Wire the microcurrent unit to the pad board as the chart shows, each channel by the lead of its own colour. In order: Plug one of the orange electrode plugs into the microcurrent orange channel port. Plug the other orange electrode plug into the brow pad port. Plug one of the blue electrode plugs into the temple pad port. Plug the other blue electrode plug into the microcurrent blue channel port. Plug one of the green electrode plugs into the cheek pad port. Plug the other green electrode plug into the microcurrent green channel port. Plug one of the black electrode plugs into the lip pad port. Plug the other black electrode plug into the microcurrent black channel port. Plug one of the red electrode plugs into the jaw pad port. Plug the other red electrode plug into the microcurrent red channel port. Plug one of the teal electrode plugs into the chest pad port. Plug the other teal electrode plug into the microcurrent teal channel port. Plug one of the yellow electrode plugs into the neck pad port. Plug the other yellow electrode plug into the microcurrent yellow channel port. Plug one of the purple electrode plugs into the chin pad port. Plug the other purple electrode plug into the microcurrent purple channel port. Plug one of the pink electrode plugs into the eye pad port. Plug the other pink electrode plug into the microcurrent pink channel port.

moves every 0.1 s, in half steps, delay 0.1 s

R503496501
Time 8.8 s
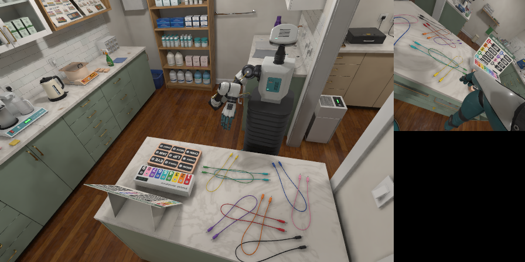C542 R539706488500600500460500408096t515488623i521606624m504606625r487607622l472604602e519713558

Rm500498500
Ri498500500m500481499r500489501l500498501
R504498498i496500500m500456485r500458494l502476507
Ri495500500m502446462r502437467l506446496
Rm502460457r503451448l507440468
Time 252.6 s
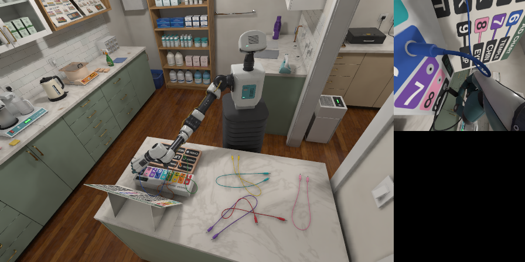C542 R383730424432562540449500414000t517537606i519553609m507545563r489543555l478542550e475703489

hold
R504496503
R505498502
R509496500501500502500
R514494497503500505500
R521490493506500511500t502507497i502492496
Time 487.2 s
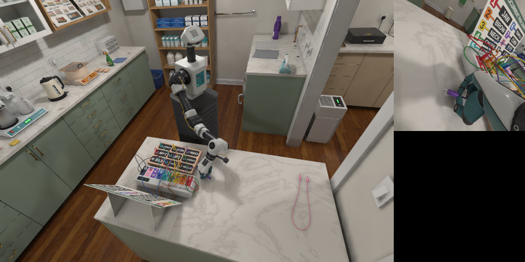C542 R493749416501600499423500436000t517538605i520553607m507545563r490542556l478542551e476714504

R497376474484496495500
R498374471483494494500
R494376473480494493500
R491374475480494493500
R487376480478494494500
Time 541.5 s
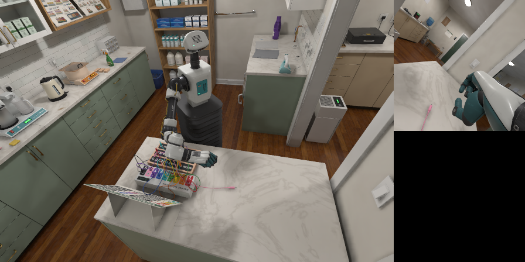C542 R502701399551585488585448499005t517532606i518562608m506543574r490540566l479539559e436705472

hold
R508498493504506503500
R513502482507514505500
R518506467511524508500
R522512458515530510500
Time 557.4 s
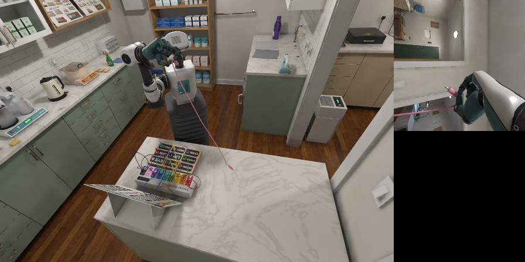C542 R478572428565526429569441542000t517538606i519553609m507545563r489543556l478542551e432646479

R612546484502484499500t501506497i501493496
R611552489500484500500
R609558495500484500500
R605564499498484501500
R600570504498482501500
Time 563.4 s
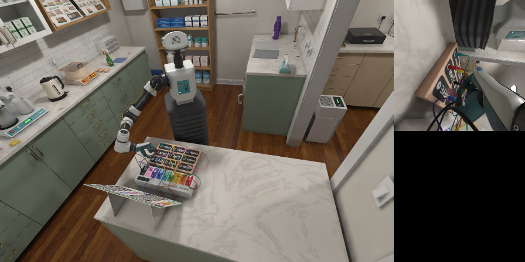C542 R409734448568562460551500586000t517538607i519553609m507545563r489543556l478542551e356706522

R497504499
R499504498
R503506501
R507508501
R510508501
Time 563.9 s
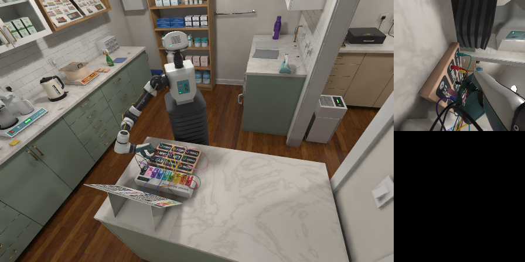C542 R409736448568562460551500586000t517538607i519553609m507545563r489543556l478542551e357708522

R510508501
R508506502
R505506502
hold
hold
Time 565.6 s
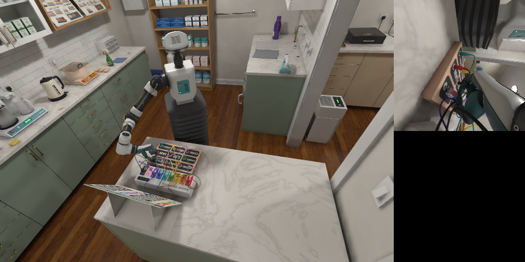C542 R411738448568562460551500586000t517538607i519553609m507545563r489543556l478542551e358709522

Rt502511494i502490494
Rt503512493i503489493
Rt503513492i503488492
Rt503515491i503487491
hold
R499500503
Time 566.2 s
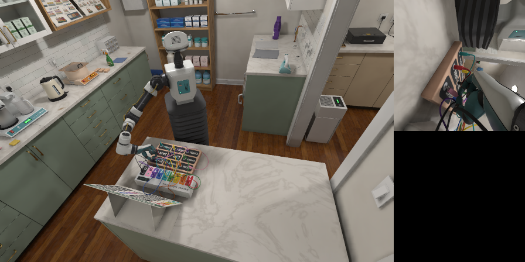C542 R411738448568562460551500586000t516538607i519553609m507545563r489543556l478542551e358709522

hold
R496500505497500495500
R492498507492500486500
R487496509487500477500
R483496511482500471500
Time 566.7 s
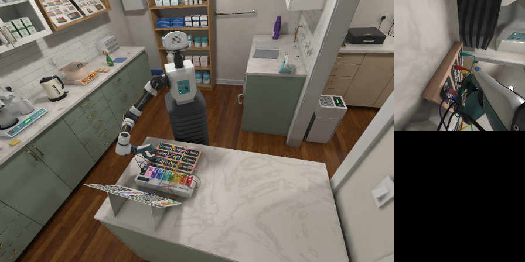C542 R409737448574552457551500586000t516539607i519553609m507545563r489543556l478542551e356708524

R482498512481500469500
R482500512481500469500
R483502511485500476500
R483502511
R483502511
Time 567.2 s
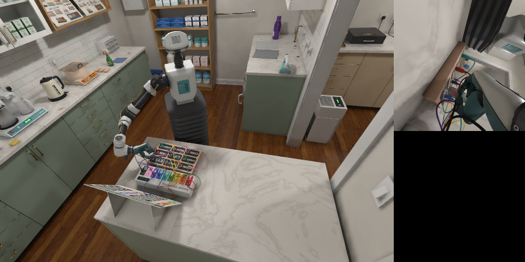C542 R407736450581532452551500586000t516539607i519553609m507545563r489543556l478542551e351704528

R483502511
R485504510
R489502509
R492502507
hold
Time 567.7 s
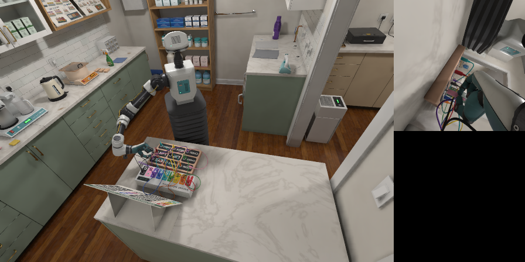C542 R404736451581532452551500586000t516539607i519554610m507545563r489543556l478542551e349703530

hold
hold
R499502503t503517489i504483487
R499510503t503518488i504482486
R499516503t504518488
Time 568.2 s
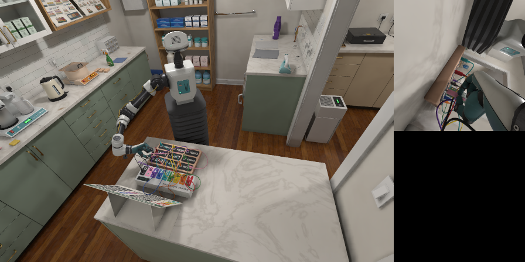C542 R404737452582532452551501586000t516539607i519554610m507545563r489543556l478542551e349703530

R498520501
R498518501
R498514501
hold
R498512501
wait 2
R500502500t504516489i504484487m500500501
R498504501t502508494i502493493m500500502r500499504l500499501
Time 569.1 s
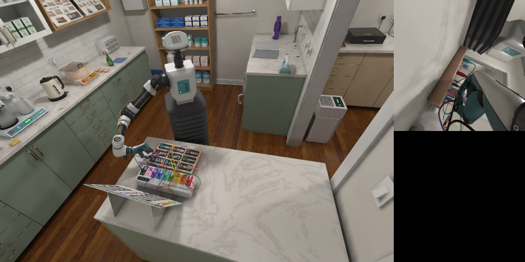C542 R404738452582532452551501586000t516539607i519554610m507545563r489543556l478542551e350704529

Rt502498498i500504497m500500506r501498508l501497505
R497502504t501494500i499508498m500499506r500499505l501498508
R497500504t501492501i499508499
R500496504m500500502r500500502l500500503
Rt500498500i500501500m500500502l500500501
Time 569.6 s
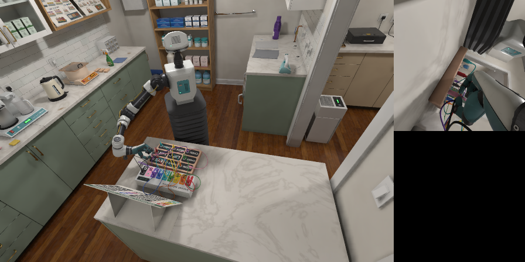C542 R403738452581532452551500586005t518533606i518562607m507544569r490541562l479540559e350704530

Rm499500505r500500502
Rt500501500r500500502
R501498502m500500502
Rm500500501r500499501
R494490506
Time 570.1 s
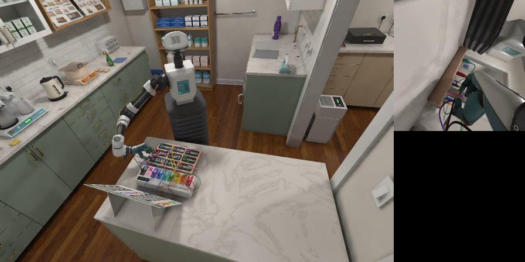C542 R403738452581533452551500586006t518532606i518562607m506544574r490541566l479539559e350703530

R484474513
R468456517504500503500
R459444516510502506500
R457444513518504513500
R463450504526504518500
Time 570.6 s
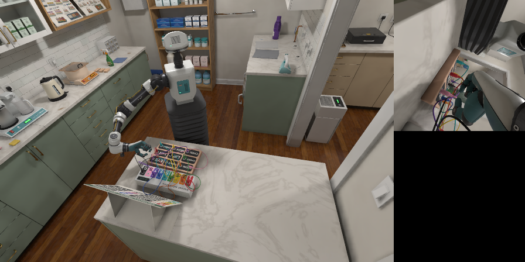C542 R396729454579538453552497585005t518532606i518562607m506544574r490540566l479539559e342691531

R470458500530504522500
R477464499532506521500
R480468502532506521500
R482472505534506520500
R485474506534504520500
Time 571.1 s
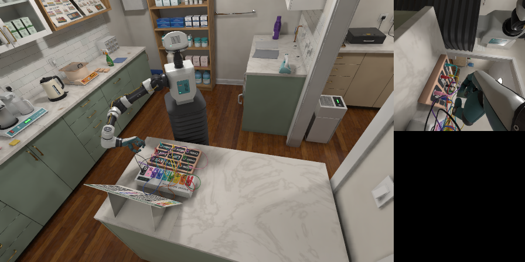C542 R389722455569563463557485581005t518532606i518562607m506544574r490540566l479539559e340685529

R489478509535504522500
R493482508529502520500
R497488506522502515500
R500492504514502508500
hold
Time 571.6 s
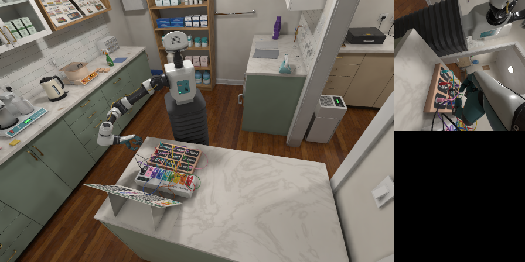C542 R386720457558578476561477575005t518532606i518562607m506544574r490540566l479539559e343687525

hold
hold
B500500503
B500500510
B500500522
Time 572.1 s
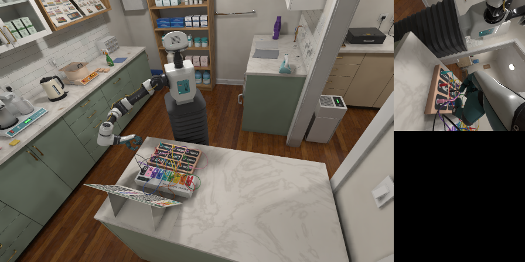C542 R389720456558578478561476576005t518532606i518562607m506544574r490540566l479539559e343687524

B500500534
B500500546
B501500555
B501499565
B501499572
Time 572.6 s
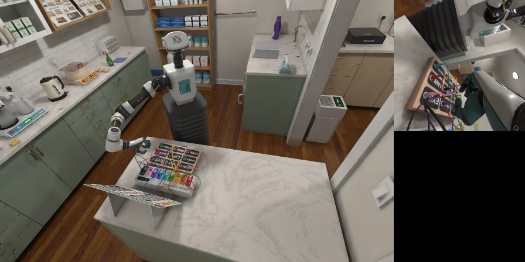C542 R412720445561579490545476586005t518532606i518562607m506544574r490540566l479539559e354687505

B500500577
B500500581
B501500583
B501500583
B501500580
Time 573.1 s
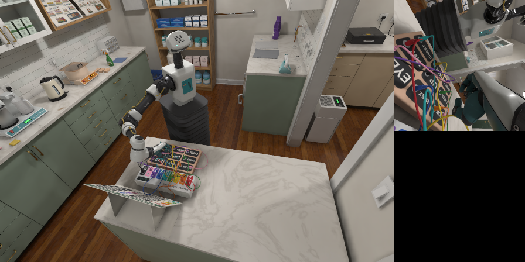C542 R451720437561579508519476595005t518532606i518562607m506544574r490540566l479539559e377687478

B500499576
B500499569
B500500562
B501500554
B501500544
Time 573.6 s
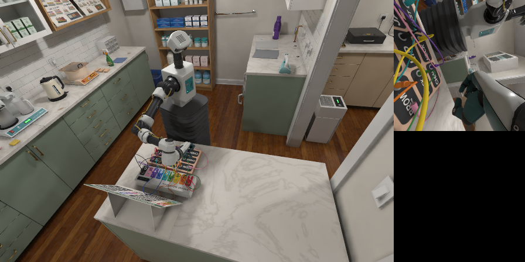C542 R480720439558579520498476597005t518532606i518562607m506544574r490540566l479539559e402687462

B500500532
B500500520
hold
hold
hold
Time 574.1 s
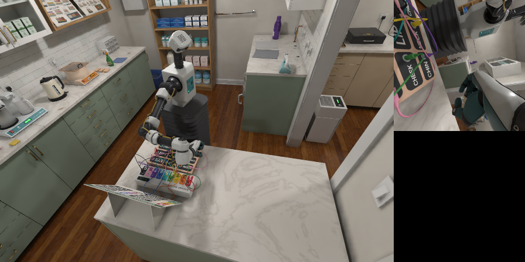C542 R488720440557579524492476597005t518532606i518562607m506544574r490540566l479539559e410687459

hold
hold
R496500497498504505500
R491502489496508514500
R484506479494514522500
R481510474495518528500
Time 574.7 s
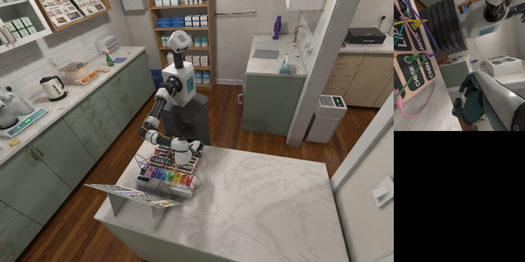C542 R487721438552583520498478598005t518532606i518562607m506544574r490540566l479539559e409686458

R477514471494522531500
R477516471492522532500
R477516474492522532500
R478518476492522532500
R477522479493522533500
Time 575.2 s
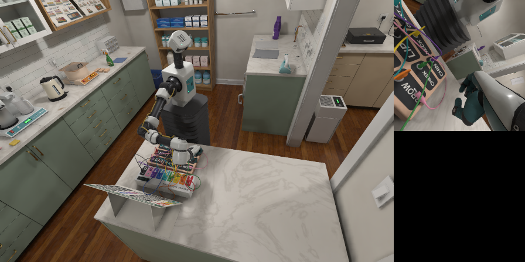C542 R481725431534594509518484597005t518532606i518562607m506544574r490540566l479539559e409686458

R479526482493522533500
R482530487495522532500
R484532491495520532500
R487530498497516527500
R492526502498512522500
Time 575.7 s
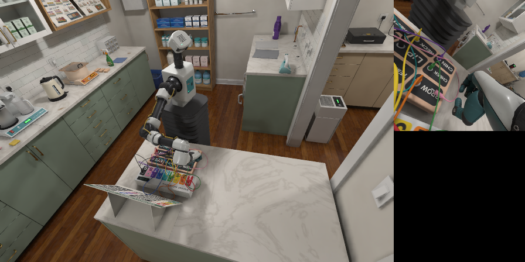C542 R475734426507600500539497592005t518532606i518562607m506544574r490540566l479539559e412692459

R496516505499508514500
R498508505
hold
hold
R499498503500500500500
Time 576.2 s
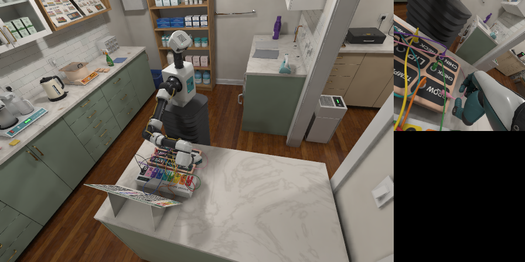C542 R474737426500600500542500591005t518532606i518562607m506544574r490540566l479539559e413694460

hold
hold
hold
R494510510500496500500
R490526515500494500500
R490536515
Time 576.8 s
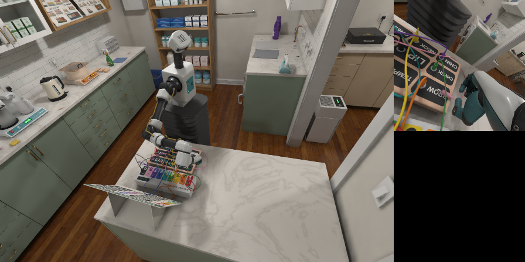C542 R474738427500600500541500591005t518532606i518562607m506544574r490540566l479539559e412695461

R495536507
R497522504
R501508502
R501498502
hold
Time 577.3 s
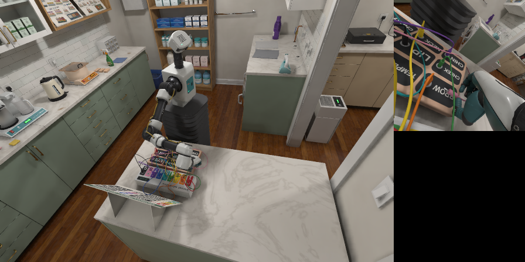C542 R472745428500600500540500592005t518532606i518562607m506544574r490540566l479539559e413697462

hold
R499500503
R499504503
R499508503
R499508503
R500510504
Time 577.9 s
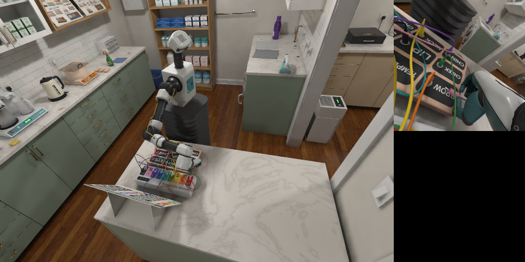C542 R472746428500600500540500592005t518532606i518562607m506544574r490540566l479539559e413698462

R500510504
R502510504
R501496502t500502499i500499500
Rt500506498i500496499m500500497r500500498l500500498
Rt501509497i501493498r500500497
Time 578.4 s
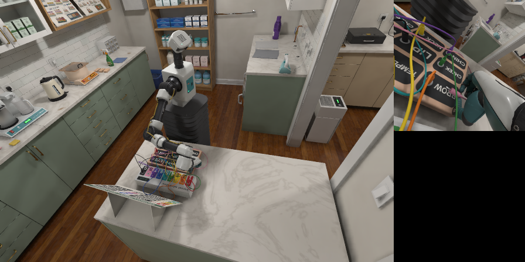C542 R472747428500600500540500592003t518534605i518561607m506544574r490540565l479539559e413698463

Ri501493497m500500497r500500497l501500497
Rt501505498i501494498m500500497r500500497
Rt500505498m500500497r500500497l501501498
Rt499501500i500499501m500500497r500500497l500500498
Rt499500500i499501501m500500497r500500497l500500498
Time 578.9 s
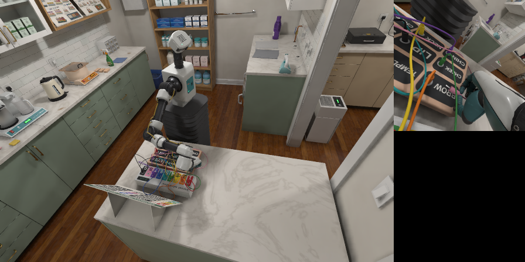C542 R472747428500600500540500592000t518539605i519557606m506543568r490540561l479540555e413698463

R499498503t500501499i500499500m500500497l500500498
Rt500502499m500500497r500501497l500501498
R501500502t501504499i501496499m500500497l500501498
R501500502m500501498
Ri501496499r500501499l500501499
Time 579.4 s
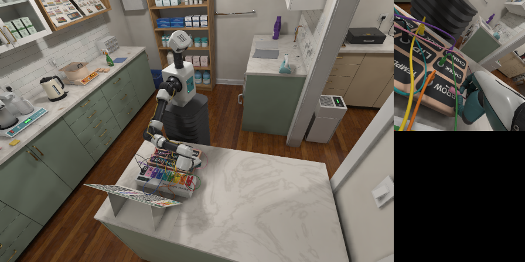C542 R473747428500600500540500592000t518539605i519557607m506544563r490541557l478541552e413699463

R499500503t500505498i500495498m500501499
Rt501506497i501494497r499502499
Rt501508496i501492496
Rt501509496
Rt501510495i502490495
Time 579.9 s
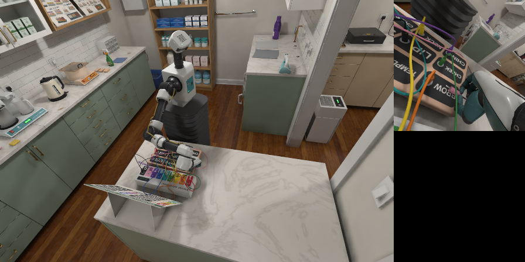C542 R473747428500600500540500592000t518540604i519556606m506545563r490543556l478542551e413699463

hold
hold
R504496500
R510494497
R519492494500498500500
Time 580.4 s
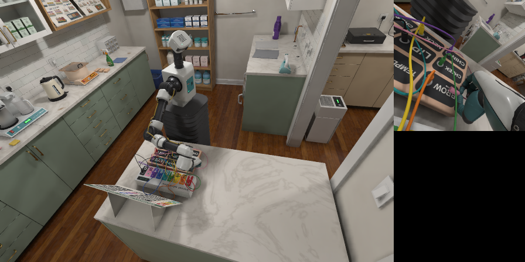C542 R473747428500600500540500592000t517540605i519556607m506545563r490543556l478542551e414699463

R526492493t501506497i501493497
R532488492t501503499i501496499
R529488491
R519490494t501504498i501495498
R507494501
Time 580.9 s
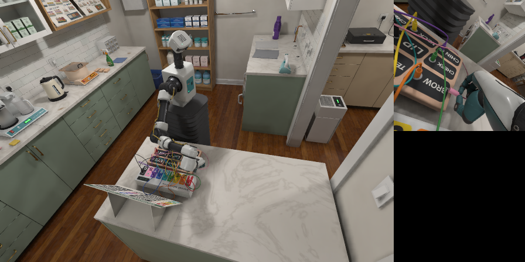C542 R479745425500600500539499592000t517540605i519556608m506545563r490543556l478542551e424703463

R499494503498500501500
R497496504
R499496503
hold
R500484504
R499464503
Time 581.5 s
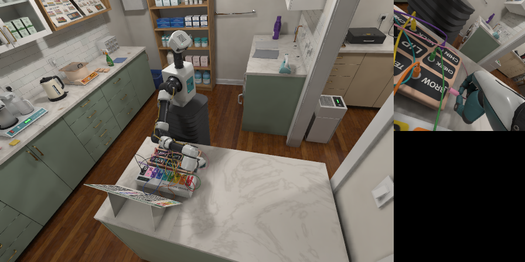C542 R479745425500600500539500592000t517540605i519556608m506545563r490543556l478542551e424703463

R500440500496498500500
R502420499489494497500
R505412502480488493500
R509412504474484489500
R515418510469480490500t501505498
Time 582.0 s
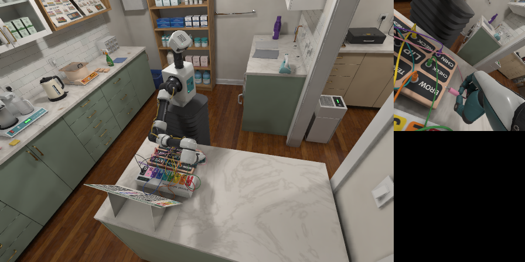C542 R480730425503600491535507594000t517540605i519556608m506545563r490543556l478542551e419695459

R520424519467478491500t501506497i501494496
R524426528469476490500t501508496i501493496
R528428535469476490500t501509495i501492495
R532428542470476487500t502510495i502491495
R537428550470476487500t502511494i502489494
